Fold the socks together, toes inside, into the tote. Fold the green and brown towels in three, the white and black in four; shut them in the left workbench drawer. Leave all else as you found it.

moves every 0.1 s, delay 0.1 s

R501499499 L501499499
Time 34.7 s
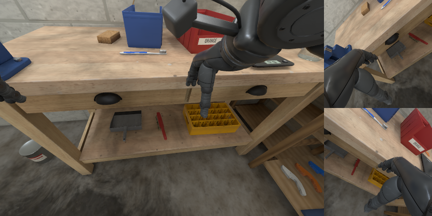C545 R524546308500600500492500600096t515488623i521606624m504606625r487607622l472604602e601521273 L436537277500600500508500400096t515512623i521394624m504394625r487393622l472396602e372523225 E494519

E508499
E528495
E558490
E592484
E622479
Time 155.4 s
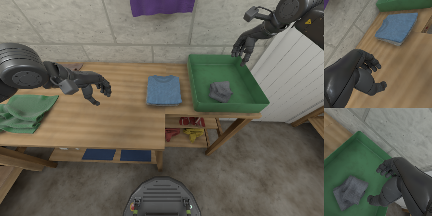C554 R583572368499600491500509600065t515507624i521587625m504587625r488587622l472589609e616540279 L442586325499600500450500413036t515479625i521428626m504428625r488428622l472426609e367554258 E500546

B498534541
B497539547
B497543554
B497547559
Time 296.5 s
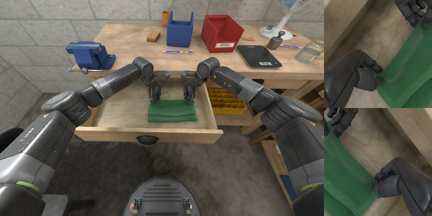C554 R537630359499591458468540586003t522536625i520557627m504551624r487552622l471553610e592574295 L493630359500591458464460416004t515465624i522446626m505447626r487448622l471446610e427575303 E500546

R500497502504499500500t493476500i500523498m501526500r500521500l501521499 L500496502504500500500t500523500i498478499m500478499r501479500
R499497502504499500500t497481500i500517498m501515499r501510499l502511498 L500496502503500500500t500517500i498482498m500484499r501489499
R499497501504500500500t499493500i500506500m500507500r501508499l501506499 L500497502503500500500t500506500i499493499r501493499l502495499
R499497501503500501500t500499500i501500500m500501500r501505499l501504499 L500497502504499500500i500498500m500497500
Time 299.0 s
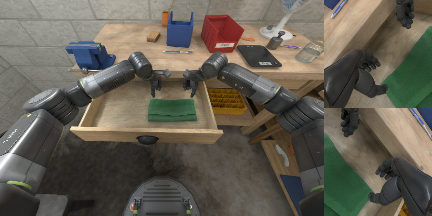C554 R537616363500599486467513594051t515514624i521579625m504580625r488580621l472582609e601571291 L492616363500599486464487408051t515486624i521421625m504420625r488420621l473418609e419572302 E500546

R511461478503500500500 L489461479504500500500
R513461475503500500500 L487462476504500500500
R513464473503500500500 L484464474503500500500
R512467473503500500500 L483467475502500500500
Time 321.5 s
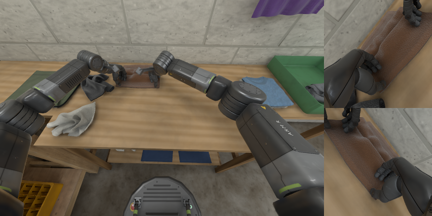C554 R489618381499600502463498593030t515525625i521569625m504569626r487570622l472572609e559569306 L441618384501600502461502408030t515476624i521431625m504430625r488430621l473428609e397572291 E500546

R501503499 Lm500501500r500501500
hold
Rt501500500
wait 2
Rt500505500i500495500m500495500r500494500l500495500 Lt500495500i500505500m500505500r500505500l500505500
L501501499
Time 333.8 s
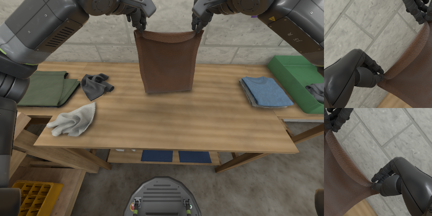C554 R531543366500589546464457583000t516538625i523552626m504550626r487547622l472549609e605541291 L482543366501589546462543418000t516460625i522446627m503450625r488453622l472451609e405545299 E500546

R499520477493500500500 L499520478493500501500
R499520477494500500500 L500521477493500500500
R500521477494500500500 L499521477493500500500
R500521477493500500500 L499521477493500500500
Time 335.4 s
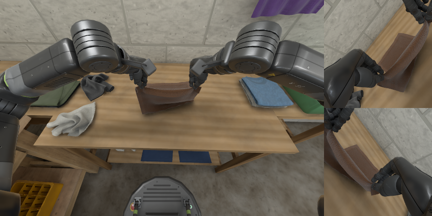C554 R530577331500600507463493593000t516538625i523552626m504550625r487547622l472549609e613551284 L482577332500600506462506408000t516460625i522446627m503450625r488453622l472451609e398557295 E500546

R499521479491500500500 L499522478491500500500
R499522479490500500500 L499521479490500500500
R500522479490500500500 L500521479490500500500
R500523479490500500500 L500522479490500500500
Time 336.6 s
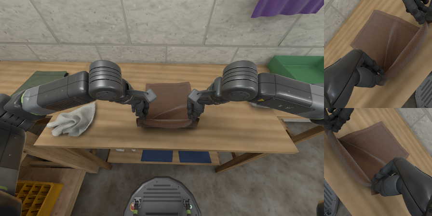C554 R530598312499597476464522590000t516538625i523552626m504549625r487547622l472549609e615559282 L481598312500597476462477410000t516460625i522446627m503451625r488453622l472451609e396567292 E500546

hold
hold
R500502496 L500501496499500500500
R501505493498500499500 L500504493498500500500
R501509489497500499500 L501508488497500500500
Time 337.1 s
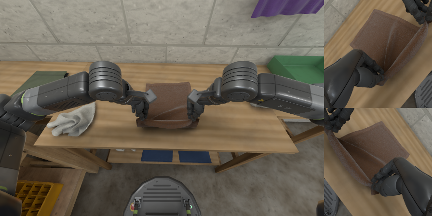C554 R530599311499597476464522590000t516538625i523552626m504549625r487547622l472549609e615559282 L482599312500597475462477411000t516460625i522446627m503451625r488453622l472451609e396567292 E500546

R501511487496500500500 L501510486496500500500
R502511485495500500500 L501511485495501500500
R502510484495500500500 L501510485495501500500
R502509484495500500500 L501509485495500500500
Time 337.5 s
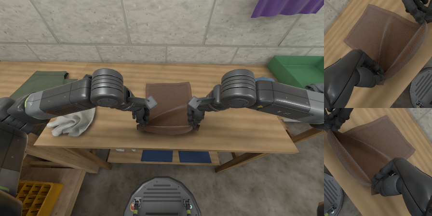C554 R530603306500595470464528589000t516538625i523552626m504549625r487547622l472549609e616561280 L482603306499595470461472412000t516460625i522446627m503451625r488453622l472451609e396569291 E500546

R501509483496500500500 L501508485495500500500
R501507483495500500500 L501507485495500500500
R501506483495500500500 L501506485496500500500
R501504486496500500500 L501504488497500500500
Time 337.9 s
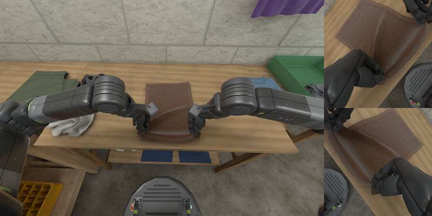C554 R531607300500593464464533587000t516538625i523552626m504549625r487547622l472549609e617563279 L482606301499593464461466414000t516460625i522446627m503451625r488453622l472451609e396572290 E500546

R500503488 L501503492497500500500
R500501493499499499500
L500500498
R499499499499500500500
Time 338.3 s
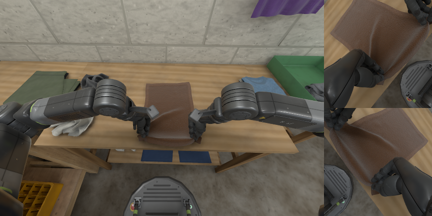C554 R531608296500592462464536586000t516538625i523552626m504549625r487547622l472549609e618564278 L483608298499592461462463415000t516460625i522446627m503451625r488453622l472451609e396573290 E500546

hold
hold
R500499500
hold
R500499499 L499499496
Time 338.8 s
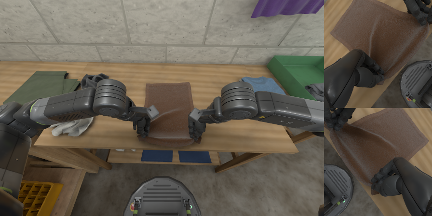C554 R531608296500592461464536586000t516538625i523552626m504549625r487547622l472549609e618564278 L483608298499592461461463415000t516460625i522446627m503451625r488453622l472451609e396573290 E500546

R500499498 L499500493
R500499496499500500500 L499500489
R500500496 L500500488499500500500
R500500496499500500500 L500500487
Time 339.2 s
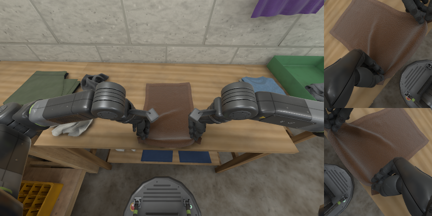C554 R531608295500592460464537585000t516538625i523552626m504549625r487547622l472549609e618564278 L483608295499592461461464415000t516460625i522446627m503451625r488453622l472451609e396573290 E500546

R499500496499500500500 L500500486498500500500
R499499496498500500500 L499500486
R499499496 L499500486
R500499497 L499500489499500500500
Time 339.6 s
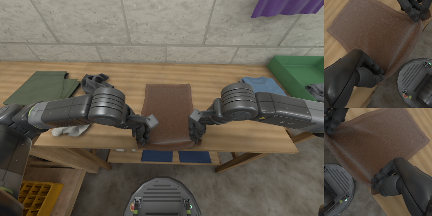C554 R531608294500591458464539585000t516538625i523552626m504549625r487547622l472549609e618564278 L482608290499591459461462416000t516460625i522446627m503451625r488453622l472451609e396574290 E500546

L500500492
R500499498499500500500
L500499498
hold
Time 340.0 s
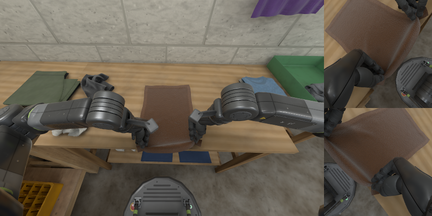C554 R531608294500591458464539584000t516538625i523552626m504549625r487547622l472549609e618564278 L482608288499591458461461416000t516460625i522446627m503451625r488453622l472451609e396575289 E500546

hold
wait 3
R500495501 L500495502
R500491504 L500490506
R499485508 L499484511499500500500
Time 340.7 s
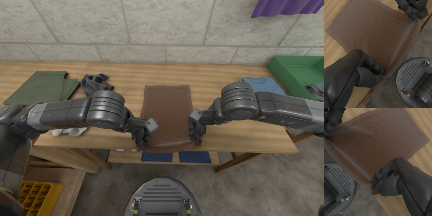C554 R531607294500590457464540584000t516538625i523552626m504549625r487547622l472549609e618564278 L483607289499591458461461416000t516460625i522446627m503451625r488453622l472451609e396574290 E500546

R499482510 L499482514
R499482511 L499482515
R499484511499500501500 L499484515
R499486512 L499486516499500500500
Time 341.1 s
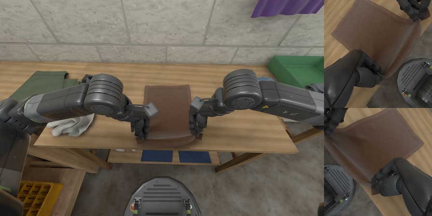C554 R531601298499590457464540584000t516538625i523552626m504549625r487547622l472549609e617561280 L482601294499590457462460417000t516460625i522446627m503451625r488453622l472451609e397571291 E500546

R500489513 L499489517
R500493514499500500500 L500493518498500500500
R500496516498500500500 L500496519e501495503
R499499517497500500500e494497507 L500499520497500500500
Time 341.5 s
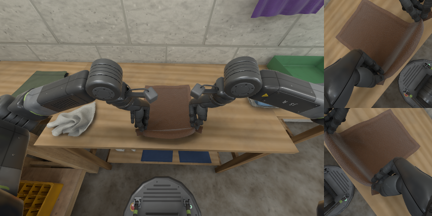C554 R531598303499590456463541584000t516538625i523552626m504549625r487547622l472549609e615560281 L482598301499590455462459417000t516460625i522446627m503451625r488453622l472451609e398568293 E500546

R499500518497500500500 L499500521497500500500
R500500519497500500500 L499501521496500500500
R500500519497500500500 L500500522497500500500
R500501520496500500500 L500501522497500500500
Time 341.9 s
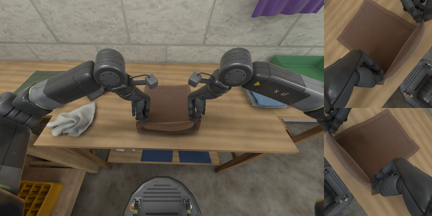C554 R531598310499588452463544582000t516538625i523552626m504549625r487547622l472549609e613559284 L482598309499587451462455419000t516460625i522446627m503451625r488453622l472451609e399567294 E500546

R500502520496500500500 L500501522497500500500
R500502520496500500500 L500502522496499500500
R500502518497500499500 L500502521496499500500
R500502517497500499500 L500503519496500500500
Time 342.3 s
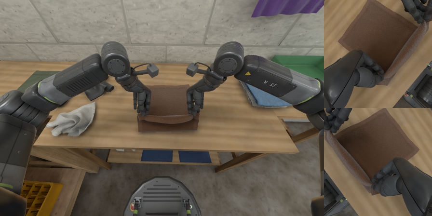C554 R531599318499585447463549579000t516538625i523552626m504549625r487547622l472549609e610560287 L482599318500585447462451422000t516460625i522446627m503451625r488453622l472451609e402567295 E500546

R500503517496500500500 L499504518496500500500
R500506516495500500500 L499506517495500500500
R500509516495500500500 L500509517495500500500
R499512515495500500500 L500512516495500500500
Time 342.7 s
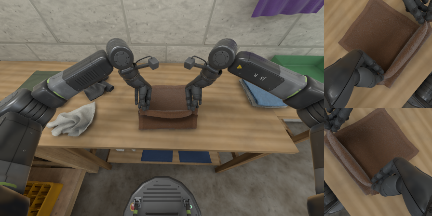C554 R531601325499582442463554576000t516538625i523552626m504549625r487547622l472549609e606560290 L482601325499581442462446425000t516460625i522447627m503451625r488453622l472451609e405568297 E500546

R500514515495500500500 L500514515495500500500
R500516514494500500500 L500516515495500500500
R500518514495500500500 L500518514495500500500
R499519513495500500500 L500520514495500500500t503469485
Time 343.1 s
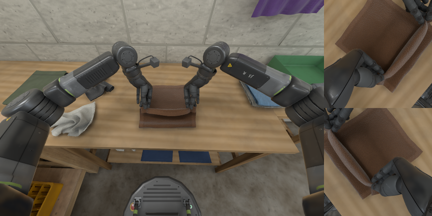C554 R531606330499577436463559572000t516538625i523552626m504549625r487547622l472549609e601563293 L483606331499577436462441429000t516460625i522447627m503451625r488453622l472451609e410570299 E500546

R500519513495500500500 L500520513495500500500
R500516510496500500500 L500516510496500500500
R500512506497500500500 L500512507
R500506502 L499506503499500500500
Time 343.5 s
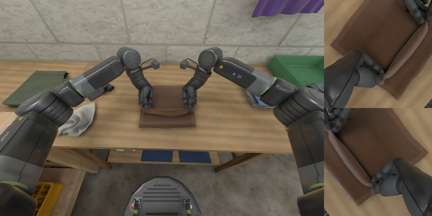C554 R531613335499573431463564568000t516538625i523552626m504549625r487547622l472549609e596566295 L483613335499572431462436433000t516460625i522447627m503451625r488453622l472451609e415572300 E500546

hold
hold
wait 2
R500499500t502529487i496485493m500495497r500502500l500502500 Lt502473488i498517493m501505497r500498500l500498500
R500498501t501513494i497497498m500505500r499511501l499508501 L500498500t501489494i499502498m501495499r499490501l499492501
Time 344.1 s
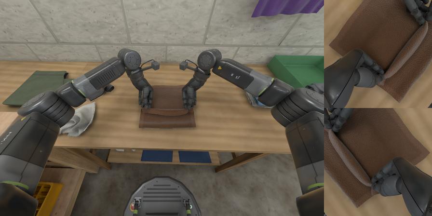C554 R531615335499572431463564567000t516538625i523552626m504549625r487547622l472549609e595567295 L483615336499572431462436434000t516460625i522447627m503451625r488453622l472451609e416573300 E500546

Rt500494498i499512499m500512500r499515500l499518501 L500497500t500508499i500490499m501488500r500485500l499481501
R499497500t500486499i501516499m500515500r500516500l500521500 L500497500t499516500i500485500m501484501r500482501l500479500
Rt500483500i501517498m500517500r501510499l501514499 L500498500t499520501i500484499m500483501r501489499l501485499
R499497500t500488501i500510500m500512501r501509500l501507499 L500498500t499512500i500491499r500491499
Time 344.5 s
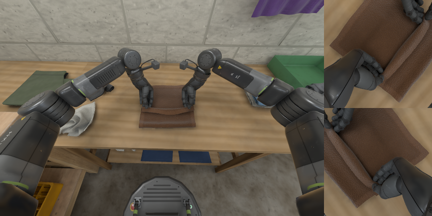C554 R531614336499572431463564567010t515535623i521561625m504559624r487560622l471564610e595567296 L483614336499572431462436434010t516465624i521439626m504441625r487439622l471435610e416573300 E500546

R500498500t500496501i500503501m500505501l501503500 L500498500501500500500t500504500m500495500r500495499
R500498501i500499501r500504500 L500498500i500501500
Rt500501500 L499498500t500499500
R500498500501500500500 L499498500
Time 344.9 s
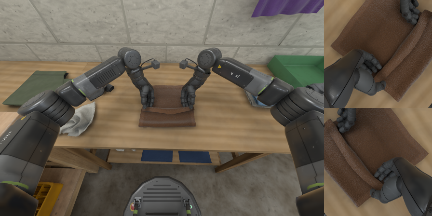C554 R531614336499572431463564567032t515523625i521570626m504569625r488569622l472572610e595566296 L483614337499573431462436433031t515477624i521430625m504431625r487431621l472428609e416573301 E500546

R500498500r500501500 L500498500
L500498500
R500498500 L500498500
R500498500 L500498500501500500500
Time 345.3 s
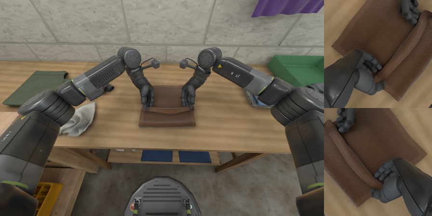C554 R531614337499573431463563568030t515524624i521570626m504569625r488570622l473572610e595566296 L483613337499573431462436433030t515476624i521431625m504430625r487430621l472428609e416572301 E500546

R500497501 L500498500
L500497500
hold
hold
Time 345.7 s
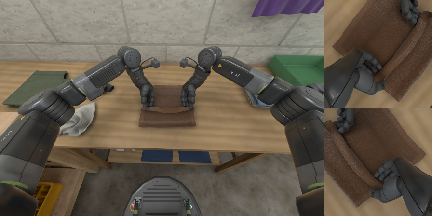C554 R531613337499573431463563568030t515524624i521570626m504569625r488570622l473572610e595566296 L483613337499573432462437433030t515476624i521431625m504430625r487430621l472428609e416572301 E500546

hold
hold
hold
hold
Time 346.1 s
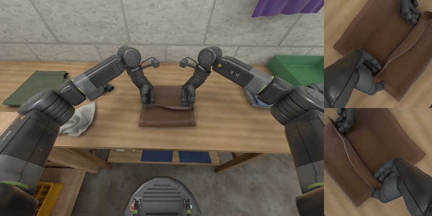C554 R531613337499573431463563568030t515524624i521570626m504569625r488570622l473572610e595566296 L483613337499573432462437433030t515476624i521431625m504430625r487430621l472428609e416572301 E500546

R500496503502500499500 L500497504502500500500
R500493508505500499500 L500494509504500500500
R499489514508500499500 L500490515507500500500
R499488518509500500500 L500488518509500500500e502488504
